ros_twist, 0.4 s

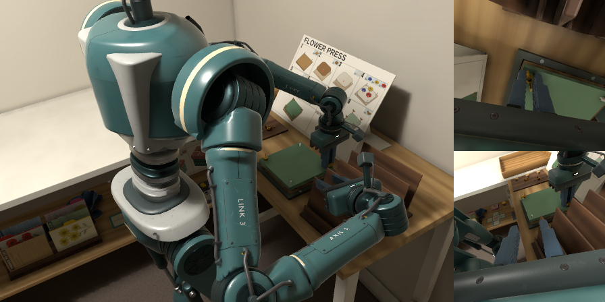R 267 -278 184, 31 87 -38, 94 -33 1, 32. L 455 -126 50, 0 0 -100, -100 7 0, 11. Base. Camera -291 -699 793, 45 66 -60, 79 -61 -9

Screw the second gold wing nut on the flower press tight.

right_twist: {linear: {x: 0.000, y: 0.000, z: 0.000}, angular: {x: 0.00, y: 0.00, z: 0.00}}
right_gripper: {position: 0.032}
left_twist: {linear: {x: 0.000, y: 0.000, z: -0.001}, angular: {x: 0.00, y: 0.00, z: 0.49}}
left_gripper: {position: 0.038}
cmd_vel: {linear: {x: 0.000, y: 0.000}, angular: {z: 0.000}}
